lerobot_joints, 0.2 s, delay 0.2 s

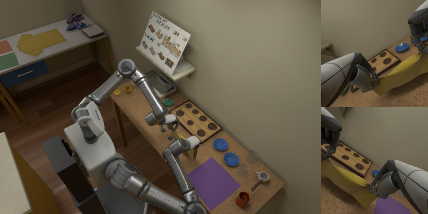R joints 36 66 -36 144 34 -86 74, 554 -246 132, 19 7 -98, 98 0 19, 0, tips 17 42 134, 18 58 135, 7 48 67, -11 46 61. L joints 115 31 -98 110 -121 70 -66, 559 -71 132, 19 -8 -98, -98 4 -19, 0, tips 17 -41 133, 19 -57 134, 7 -48 68, -12 -47 60. Torso joints 652. Base. Camera -71 -760 1360, 40 54 -74, 79 -61 -1
{"right_j1.pos": 36.0, "right_j2.pos": 66.0, "right_j3.pos": -36.0, "right_j4.pos": 144.3, "right_j5.pos": 34.3, "right_j6.pos": -86.5, "right_j7.pos": 74.0, "right_grip.pos": 0, "right_thumb_x.pos": 17.2, "right_thumb_y.pos": 42.1, "right_thumb_z.pos": 133.5, "right_index_x.pos": 18.0, "right_index_y.pos": 57.6, "right_index_z.pos": 134.7, "right_middle_x.pos": 7.1, "right_middle_y.pos": 48.3, "right_middle_z.pos": 67.5, "right_ring_x.pos": -10.6, "right_ring_y.pos": 46.1, "right_ring_z.pos": 60.5, "left_j1.pos": 114.6, "left_j2.pos": 31.3, "left_j3.pos": -97.9, "left_j4.pos": 110.2, "left_j5.pos": -121.3, "left_j6.pos": 69.8, "left_j7.pos": -66.3, "left_grip.pos": 0, "left_thumb_x.pos": 17.1, "left_thumb_y.pos": -41.4, "left_thumb_z.pos": 133.3, "left_index_x.pos": 18.7, "left_index_y.pos": -56.7, "left_index_z.pos": 133.8, "left_middle_x.pos": 7.1, "left_middle_y.pos": -48.3, "left_middle_z.pos": 67.7, "left_ring_x.pos": -11.5, "left_ring_y.pos": -46.9, "left_ring_z.pos": 60.1, "t1.pos": 652.2, "forward.pos": 0.0, "left.pos": 0.0, "turn_left.pos": 0.0}

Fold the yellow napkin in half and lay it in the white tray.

{"right_j1.pos": 38.2, "right_j2.pos": 58.9, "right_j3.pos": -36.5, "right_j4.pos": 143.7, "right_j5.pos": 26.0, "right_j6.pos": -90.7, "right_j7.pos": 72.3, "right_grip.pos": 0, "right_thumb_x.pos": 18.2, "right_thumb_y.pos": 53.8, "right_thumb_z.pos": 129.4, "right_index_x.pos": 20.0, "right_index_y.pos": 45.4, "right_index_z.pos": 129.6, "right_middle_x.pos": 7.1, "right_middle_y.pos": 48.3, "right_middle_z.pos": 67.5, "right_ring_x.pos": -10.6, "right_ring_y.pos": 45.6, "right_ring_z.pos": 60.4, "left_j1.pos": 116.4, "left_j2.pos": 34.9, "left_j3.pos": -99.2, "left_j4.pos": 114.6, "left_j5.pos": -127.6, "left_j6.pos": 72.2, "left_j7.pos": -63.2, "left_grip.pos": 0, "left_thumb_x.pos": 18.0, "left_thumb_y.pos": -52.8, "left_thumb_z.pos": 129.5, "left_index_x.pos": 20.1, "left_index_y.pos": -47.2, "left_index_z.pos": 129.8, "left_middle_x.pos": 7.0, "left_middle_y.pos": -48.1, "left_middle_z.pos": 67.7, "left_ring_x.pos": -11.6, "left_ring_y.pos": -47.0, "left_ring_z.pos": 60.2, "t1.pos": 652.5, "forward.pos": 0.0, "left.pos": 0.0, "turn_left.pos": 0.0}
